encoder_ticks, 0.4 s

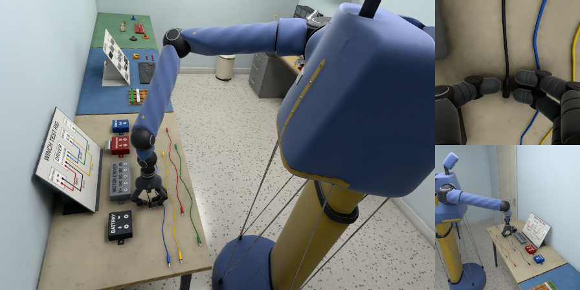R joints 79 9 -124 89 -51 -8 -31, 648 74 3, -3 6 -100, -94 -35 1, 17, tips 0 -21 158, 15 19 160, -15 19 160. Torso joints 932. Base. Camera 407 807 1017, -1 -77 -64, -99 -9 13
2949,2150,639,3065,1466,1955,1699,17,0,-21,158,15,19,160,-15,19,160,932,0,0,2048

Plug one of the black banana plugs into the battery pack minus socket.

2950,2154,639,3067,1471,1952,1693,7,0,-15,158,15,14,160,-15,14,160,932,0,0,2048
